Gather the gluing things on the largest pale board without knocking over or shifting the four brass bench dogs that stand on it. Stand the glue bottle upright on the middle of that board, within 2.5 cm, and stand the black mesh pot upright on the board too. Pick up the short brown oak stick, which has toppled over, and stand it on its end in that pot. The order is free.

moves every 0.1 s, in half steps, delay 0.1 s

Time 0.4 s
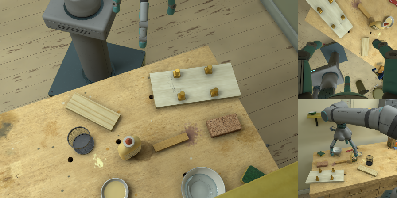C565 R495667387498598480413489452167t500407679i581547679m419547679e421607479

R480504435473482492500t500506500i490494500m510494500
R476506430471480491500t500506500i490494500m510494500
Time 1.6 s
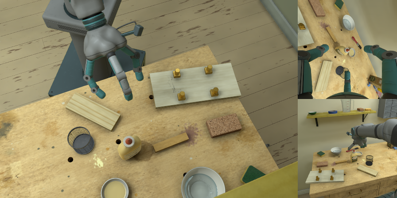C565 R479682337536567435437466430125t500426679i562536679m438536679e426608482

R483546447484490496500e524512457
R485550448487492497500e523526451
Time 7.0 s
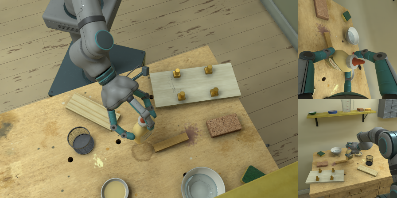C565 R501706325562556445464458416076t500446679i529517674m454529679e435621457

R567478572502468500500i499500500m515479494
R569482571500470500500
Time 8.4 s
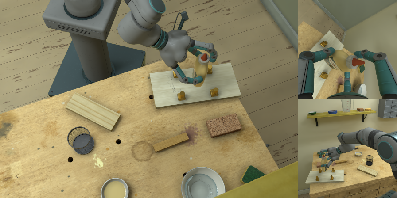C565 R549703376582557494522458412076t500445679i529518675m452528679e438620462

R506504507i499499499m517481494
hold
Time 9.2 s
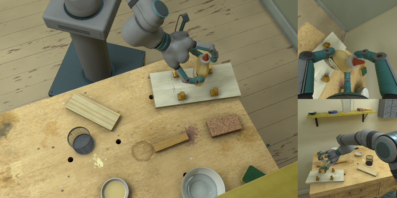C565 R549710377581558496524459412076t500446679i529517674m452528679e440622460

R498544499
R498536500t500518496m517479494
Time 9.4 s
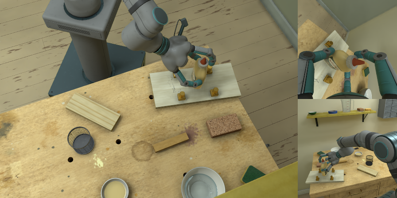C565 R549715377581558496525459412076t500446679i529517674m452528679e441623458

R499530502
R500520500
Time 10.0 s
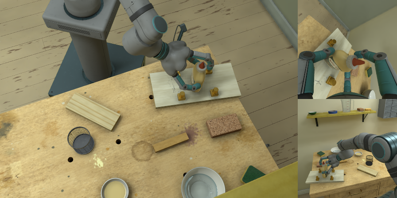C565 R548720377581559496525460412076t500446679i529517674m452528679e442624456

R500502500t500513497i500501500m514487496
R502500500t500504499i500501500m504495499
R502498500t500499500i501500500m499500500
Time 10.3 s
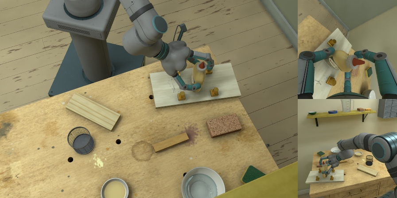C565 R549720377581559496525460412077t500445679i529518674m452529679e442624456

R502496501t500497500i503501500m496500500
R502496501t500495500i505502500m495501500
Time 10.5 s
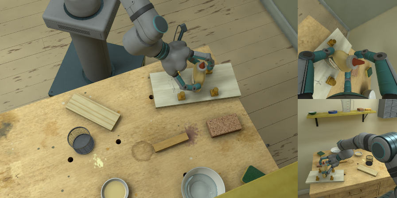C565 R549720377581559496525460412080t500444679i530518674m451530679e442624456

R502498500t500483500i524514504m485507500
Rt500481500i530517505m481510500
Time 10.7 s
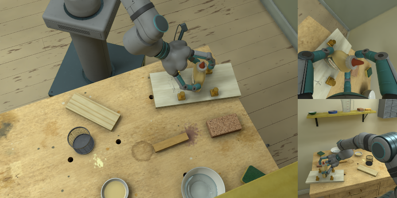C565 R549719377581559496525460412092t500437679i537521675m446531679e442624456

Rt500488499i526515503m489506499
Rt500497500i514508501m497502500
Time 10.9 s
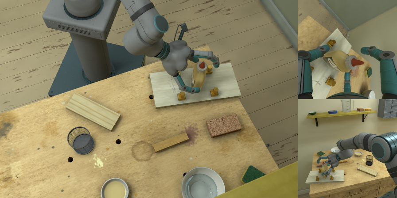C565 R549719377581559496525460412125t500425679i557533679m434538679e442624456

R498496500i506504500m502499500
R489482499500502500500
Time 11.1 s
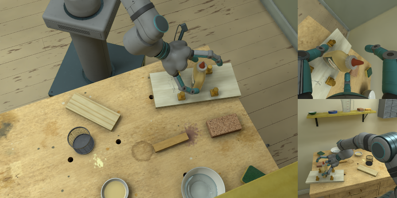C565 R549719377581559496525460412128t500426679i563536679m435537679e442624457

R478466495500506500500i502501500
R460456489500512500500
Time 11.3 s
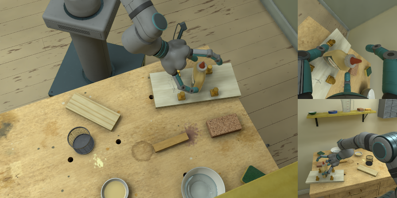C565 R547716377581559494523460411128t500426679i563537679m436537679e440622459

R442456481500516500500
R423464474500520500500
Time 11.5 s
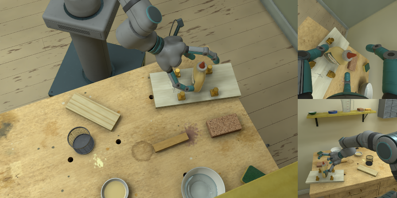C565 R540711375580559489517460410129t500426679i564537679m436537679e436621464

R414472468500524500500
R411480464500526500500
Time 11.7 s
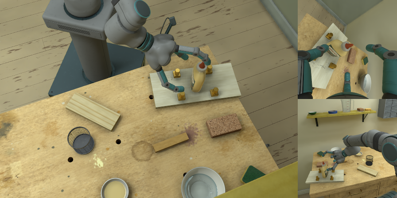C565 R530707371579558481509459409129t500426679i564537679m436537679e432619469

R408484463500528500500
R408488461498528500500
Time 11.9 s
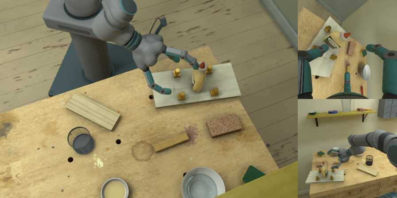C565 R520705366577558473499460409129t500426679i564537679m436537679e430619474

R408494461499526502500
R408498461500526502500e495492522
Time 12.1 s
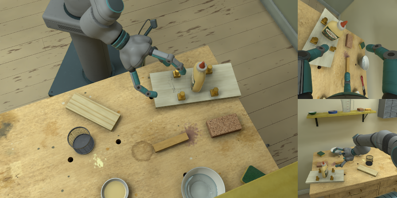C565 R510705362574558465490459409129t500426679i564537679m436537679e428619477

R410498461500526500500
R409502459500526500500
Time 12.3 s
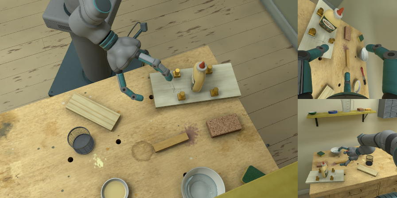C565 R499704357570558458481459411129t500426679i564537679m436537679e428618480

R409502459500526500500
R409504459500524502500
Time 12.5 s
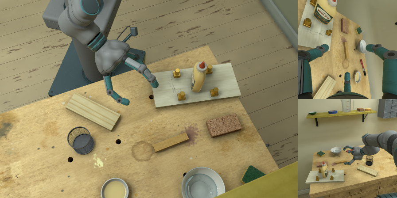C565 R486705351565558450470459414129t500426679i564537679m436537679e429618481

R409504459500524502500
R409506459500526500500
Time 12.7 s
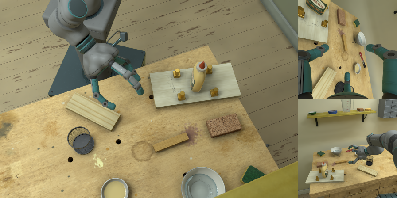C565 R478705348561558446465460416129t500426679i564537679m436537679e429618480

R409508459498526500500
R411510458499524502500
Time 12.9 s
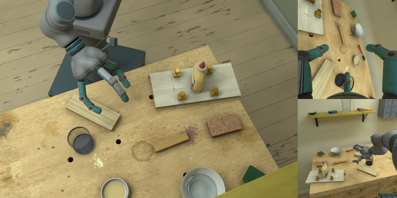C565 R468706343556558440456459420129t500426679i564537679m436537679e430618479

R411510458500522502500
R416512459500522500500
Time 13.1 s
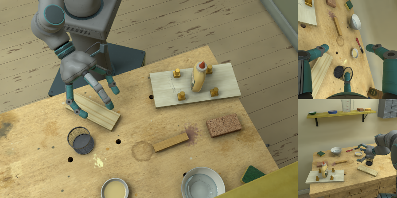C565 R458707338551558436450459423129t500426679i564537679m436537679e431618477

R420514460500522500500
R430514466500518500500
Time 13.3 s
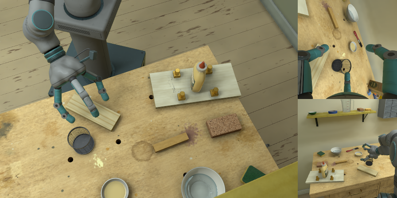C565 R449709333546558433444460428129t500426679i564537679m436537679e431619473

R441512469498516500500
R454514474499512502500
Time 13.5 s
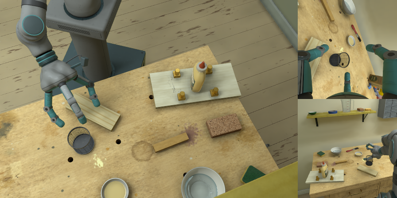C565 R442710330542557430440459431129t500426679i564537679m436537679e431619470

R468516479500510502500
R483508488500506500500
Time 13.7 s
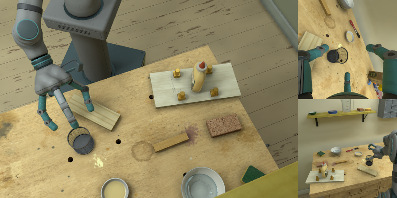C565 R438712327539558428438459433129t500426679i564537679m436537679e430619468

hold
hold
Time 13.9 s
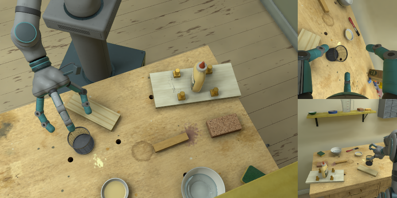C565 R437712327539558428437459434129t500426679i564537679m436537679e430619467

hold
hold
